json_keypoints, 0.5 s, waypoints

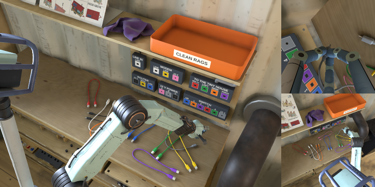R 628 -309 100, 65 -25 -72, -30 79 -54, 4, tips 0 -12 147, 4 2 143, -9 9 147. Base. Camera -347 -514 1298, 61 37 -70, 51 -86 0
{"arm": {"points": [549.1, -280.1, 186.1, 631.2, -318.8, 106.7, 624.2, -300.1, 93.8], "thumb": [0.0, -12.0, 147.0], "index": [4.2, 2.2, 143.2], "middle": [-8.8, 9.5, 146.9]}, "base": [0.0, 0.0, 0.000]}

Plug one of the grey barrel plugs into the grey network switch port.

{"arm": {"points": [542.1, -291.3, 186.6, 627.9, -324.0, 108.7, 626.3, -305.3, 101.7], "thumb": [0.0, -3.6, 142.9], "index": [1.9, 0.9, 142.5], "middle": [-0.6, 0.0, 141.6]}}
